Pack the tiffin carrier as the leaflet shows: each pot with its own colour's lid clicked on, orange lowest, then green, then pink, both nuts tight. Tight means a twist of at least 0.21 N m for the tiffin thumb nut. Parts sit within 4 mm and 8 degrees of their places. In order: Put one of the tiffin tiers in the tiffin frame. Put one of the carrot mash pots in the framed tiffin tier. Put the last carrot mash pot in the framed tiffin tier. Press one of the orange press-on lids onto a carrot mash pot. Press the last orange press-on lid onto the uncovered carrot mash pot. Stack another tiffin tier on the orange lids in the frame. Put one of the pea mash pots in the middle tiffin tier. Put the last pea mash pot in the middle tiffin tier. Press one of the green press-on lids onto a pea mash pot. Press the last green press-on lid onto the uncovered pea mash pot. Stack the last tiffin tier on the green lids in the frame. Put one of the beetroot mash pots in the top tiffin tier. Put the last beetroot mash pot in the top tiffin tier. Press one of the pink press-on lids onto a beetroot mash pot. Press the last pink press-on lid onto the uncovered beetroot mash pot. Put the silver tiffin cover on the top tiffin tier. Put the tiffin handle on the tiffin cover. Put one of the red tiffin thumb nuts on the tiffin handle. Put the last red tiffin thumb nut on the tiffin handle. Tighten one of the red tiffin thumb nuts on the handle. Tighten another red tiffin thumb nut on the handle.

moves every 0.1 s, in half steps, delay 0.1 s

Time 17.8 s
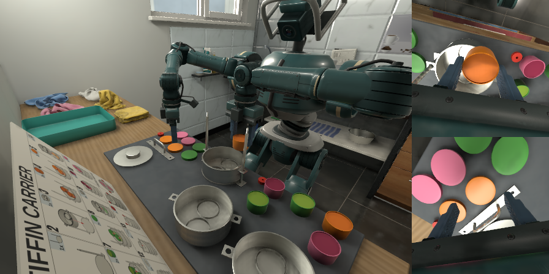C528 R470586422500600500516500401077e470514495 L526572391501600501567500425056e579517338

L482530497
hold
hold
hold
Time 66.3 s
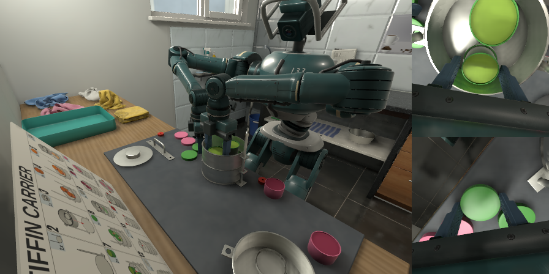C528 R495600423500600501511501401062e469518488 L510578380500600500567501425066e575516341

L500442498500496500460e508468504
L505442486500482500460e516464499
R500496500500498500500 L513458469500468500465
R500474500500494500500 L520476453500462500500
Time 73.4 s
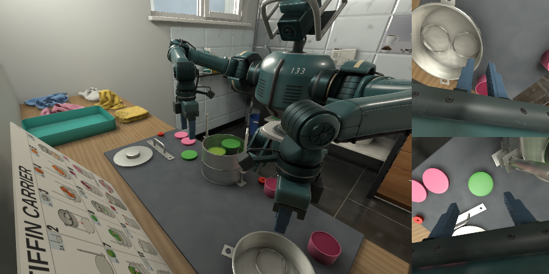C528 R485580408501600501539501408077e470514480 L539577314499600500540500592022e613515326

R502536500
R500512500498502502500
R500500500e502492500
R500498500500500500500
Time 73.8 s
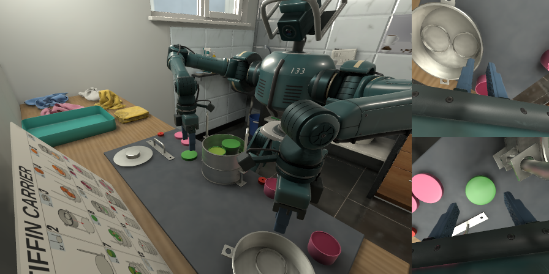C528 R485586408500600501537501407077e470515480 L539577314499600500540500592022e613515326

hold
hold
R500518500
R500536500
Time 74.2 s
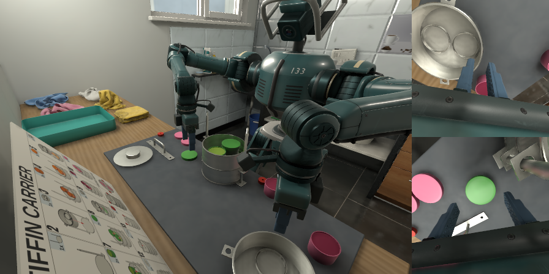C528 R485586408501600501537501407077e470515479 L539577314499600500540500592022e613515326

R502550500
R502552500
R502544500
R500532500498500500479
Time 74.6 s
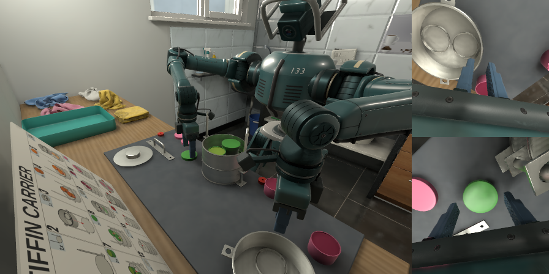C528 R485596408501600501537501407077e469520478 L539577314499600500540500592022e613515326

R498518500
R498508500
hold
hold
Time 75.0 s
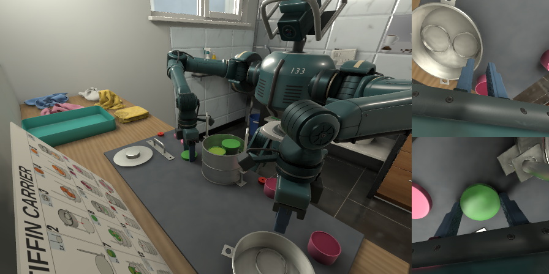C528 R485600408501600500537500407063e469521478 L539577314499600500540500592022e613515326

hold
hold
R500470500500498502490
R500436500500496502500
R500406500500494500500e508452512
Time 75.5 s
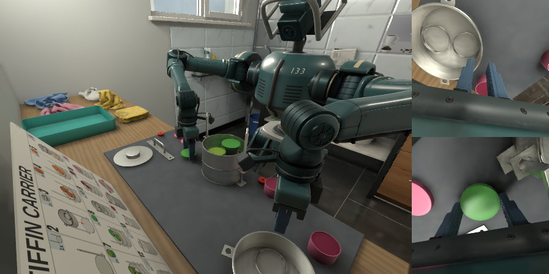C528 R485594408500600500538500408063e469519479 L539577314499600500540500592022e613515326

R500392500502492500500
R498386502502492500500
R496386502500492500500
R492388506500490500500
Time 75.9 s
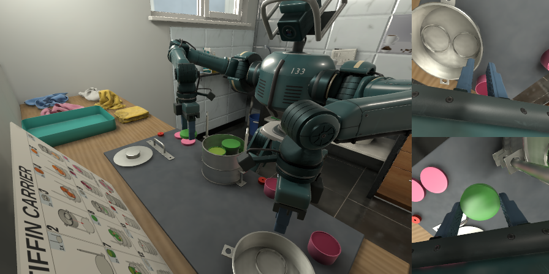C528 R485570408500600500544500410062e472509482 L539577314499600500540500592022e613515326

R492392506502488500500e514456511
R510404488502488500500
R532422461500486500500
R553446436500488500500
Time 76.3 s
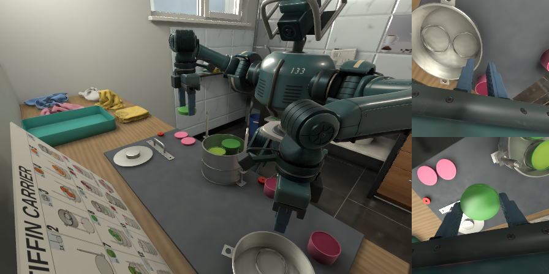C528 R487550406500600501552500414062e475500479 L539577314499600500540500592022e613515326

R567462421500490500500
R575480417500490500500e538476408
R575496419500490500500
R565528427498488500500
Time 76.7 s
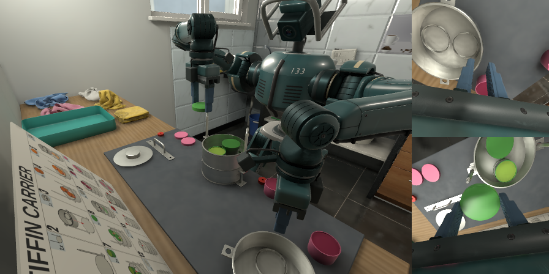C528 R502544389500600501558501419062e483496460 L539577314499600500540500592022e613515326

R554562440498486500500
R534590461498488500500
R517600481498490500500
R506586494e492530488
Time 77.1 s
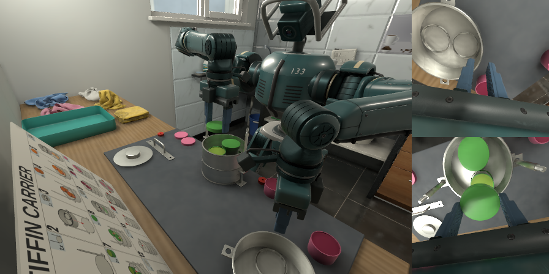C528 R510561379499600501565501424062e484503450 L539577314499600500540500592022e613515326

R500558498500496500500e494520494
R500528500
hold
hold
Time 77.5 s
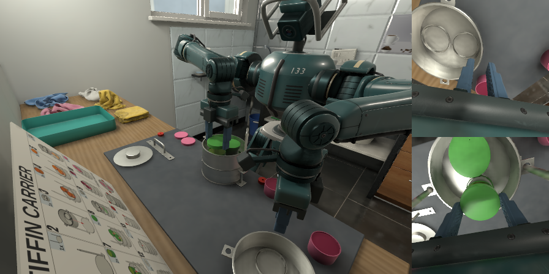C528 R510569379499600501566501425062e483506449 L539577314499600500540500592022e613515326

hold
hold
hold
R498500502
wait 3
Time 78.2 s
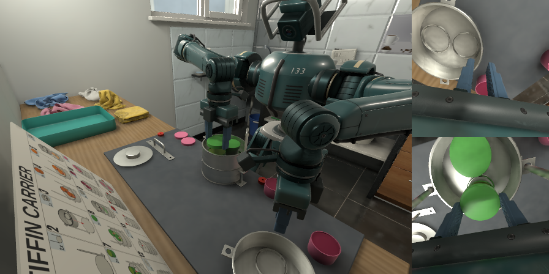C528 R510569379499600501566501425062e483506449 L539577314499600500540500592022e613515326

R502510498500500498500 L500518500
R502520498 L500538502
R500528498 L500556502500498500500
R502528500 L500558502
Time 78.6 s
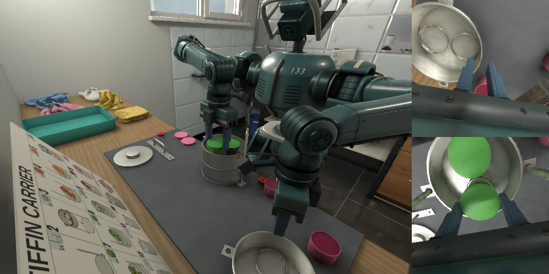C528 R510571379500600501566501425062e483508448 L539582314499600500540500592022e612517325

R502524500 L502550502
R500522500 L502534500498500502478
R500522500 L500518500
R500520500 L498508500500500500500
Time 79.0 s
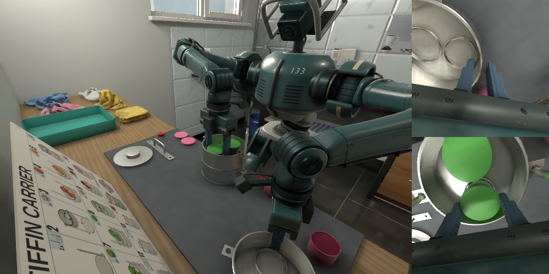C528 R510577379500600501566501425062e482510448 L539591314499600500539501592012e612521325

R500516500
hold
hold
R500508500502500498514
R500504500502500498508 L500498498
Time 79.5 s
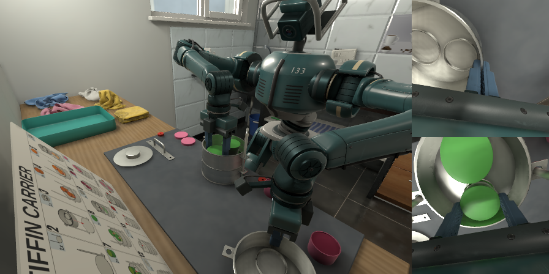C528 R510577379500600500566500425062e482510448 L539592315499600500539501592003e612521325

R500500500500500500500 L500474498500502500500
R500490500 L500442500500506500500
R500466500 L498410500498508500500
R498436500500504500506 L498396502498510500500e504452510
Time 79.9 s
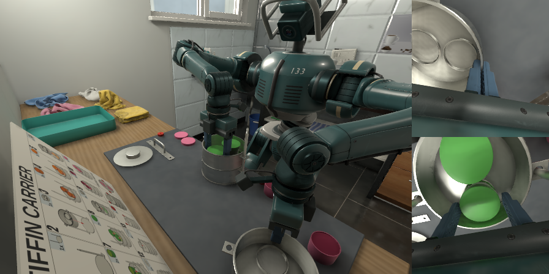C528 R510576379501600501566500425070e482509448 L539584314499600500541500591003e613517325

R498410502500514500500 L498390510500510500500
R496396508500524500500e515444517 L497392522500510500500
R489396522500530500500 L494402540500512500500
R478406541500534500500 L492412558500512500500
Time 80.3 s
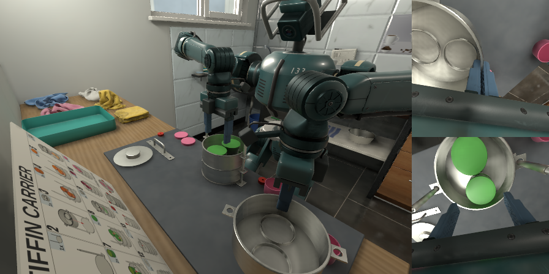C528 R510557380501600501557500418076e485499452 L538562318499600500548500588003e613507328

R463432568500536500500 L491428576500512500500
R453460586500534500500 L490440590500512500500
R450488596500530500500e470492599 L488454599498512500500
R448506600502528500500e472502603 L486462603500510500500
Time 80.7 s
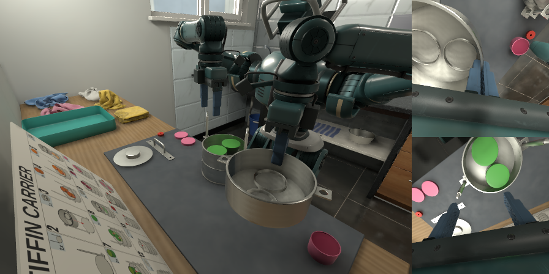C528 R502545395501600500535500406076e480494470 L537547335499600500556500583003e611501331

R448514600502526500500e476514603 L488468603500510500500
R446518598502524500500e482522603 L488468601500510500500
R448518598500526500500e488526605 L486468603500510500500
R450524596500526500500e492534602 L486466605500510500500
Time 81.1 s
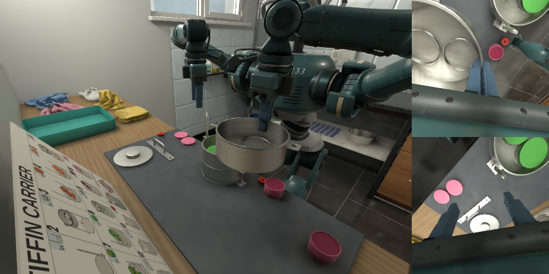C528 R491548416501600500516500401076e476499493 L534540356499600500562501579003e605494335

R452538590502528502500e496542594 L488468603500510500500
R457558582502530500500e501546584 L488468603500510502500
R467578565502532500500 L486468603500510502500e460462544
R476594545500532500500 L486474601500510500500e458464546
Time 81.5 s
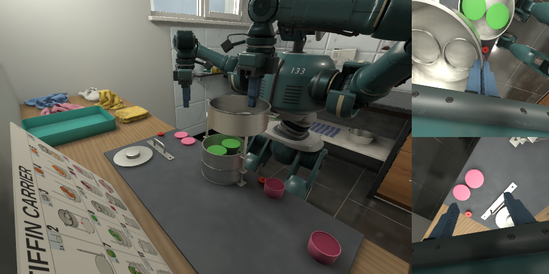C528 R481557435501600500495500400076e476508511 L532533378499600500567501574003e596487343

R487606527500530500500 L488506591502512500500
R494606510500526500500 L491542574502514500500
R500592502500520500500 L496568544500510500500
R500570500500516500500 L499578516500506502500
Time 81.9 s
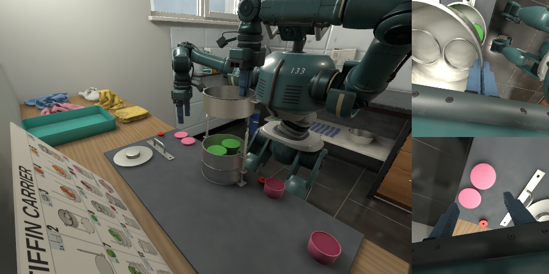C528 R479579440501600500474500403076e474516514 L530537396500600500574500567003e587486348

R500540500500510502500 L500574502
L500558498
L500534500e496506498
hold
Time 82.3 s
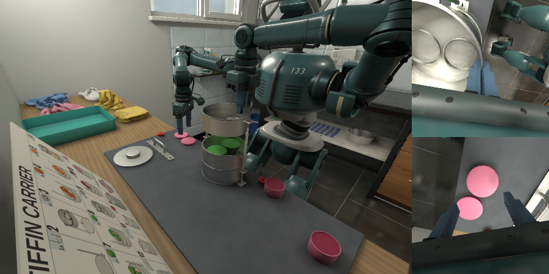C528 R479586440500600500469500405076e474518513 L530551397499600501575500566003e585490346

hold
hold
L500504498
L502512496498502500500
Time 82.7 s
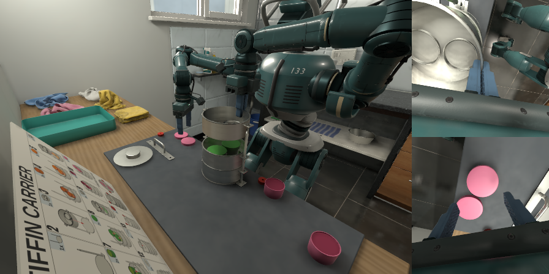C528 R479586440500600500469500405076e474518514 L530552397499600501575500566003e585490346

L502518498
L500518500
L500512500
hold
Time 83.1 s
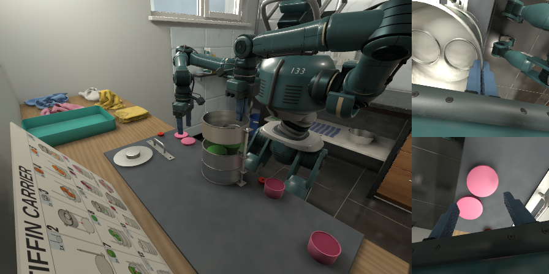C528 R479586440500600500469500405076e474518514 L530556397499600500575501566003e585491346

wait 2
L498502500
L498508500502500500500
L500514502
L500518500
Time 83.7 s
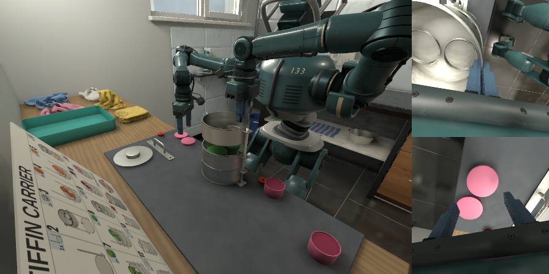C528 R479586440500600500469500405076e474518514 L530557397500600501575500566003e584492345

L500524500
L500530500
L500530500
L500524500
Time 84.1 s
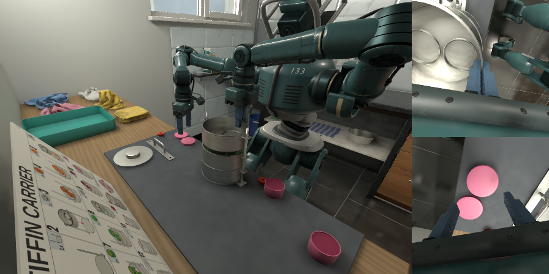C528 R479586440500600500469500405076e474518514 L530563397500600501575500566003e583495345

L500512500
hold
hold
L500502500500502500514
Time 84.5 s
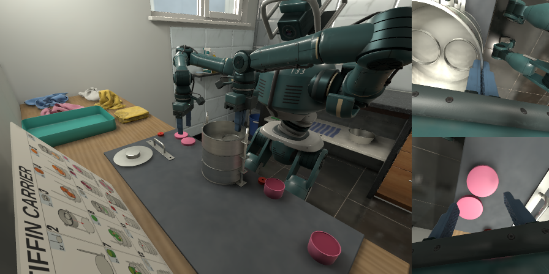C528 R479586440500600500469500405076e474518514 L530565397499600501575500566003e582495345

L500502500500502500513
L500500500
L502494500
L500468500
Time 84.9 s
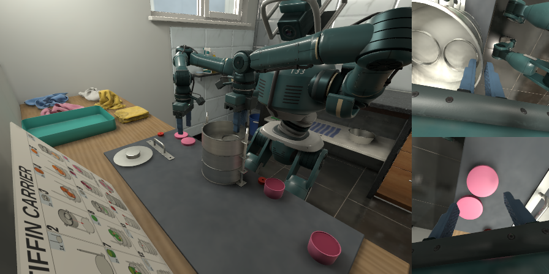C528 R479586440500600500469500405076e474518514 L530565397499600501576500565016e582495345

L502444500500504500540
L508440494500518500540
L519456483500530498540
L537480468500538498540e543502474
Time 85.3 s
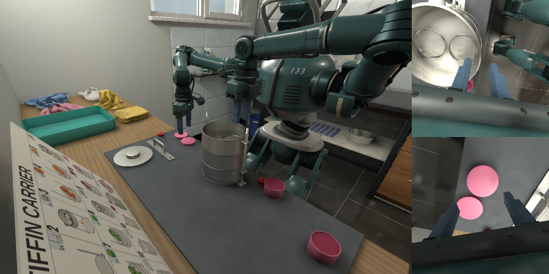C528 R479586440500600500469500405076e474518514 L532554395499600501583500556040e587493344

L552498458500540500500e559510464
L556506450500540500500
L550508448500540500500
L542508446500540498500
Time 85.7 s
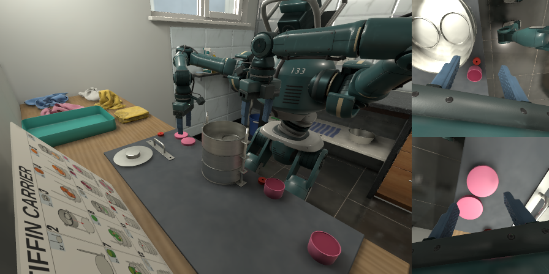C528 R479586440500600500469500405076e474518514 L542554385499600501596501529071e599497335

L536508446500540500500
L530506449500538500500
L524506447500538500500
L518508449498540498500
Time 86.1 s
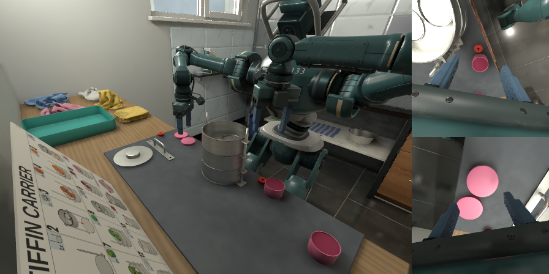C528 R479586440500600500469500405076e474518514 L549556374499600501600501501071e610504330

L514512451498540498500e534520489
L510520458500540500500e530520491
L510528462500540500500
L509536468500540500500
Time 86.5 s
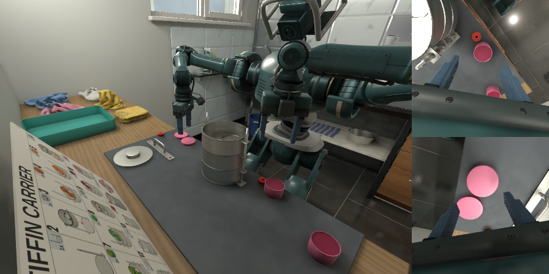C528 R479586440500600500469500405076e474518514 L551560364500600501596501472071e617509327

L507544474500540500500
L505552480500540500500
L505560484498540500500
L504568490498538500500
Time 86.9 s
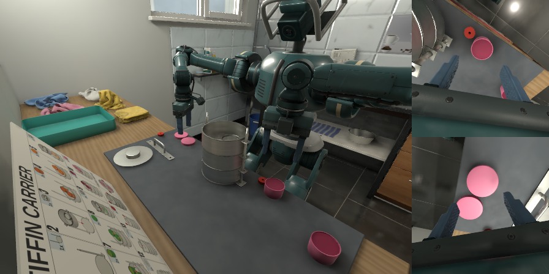C528 R479586440500600500469500405076e474518514 L552570360500600500584500445071e619516325

L502572494500538500500
L502562496500532500500e500522496
L500546500500526500500
L500524502
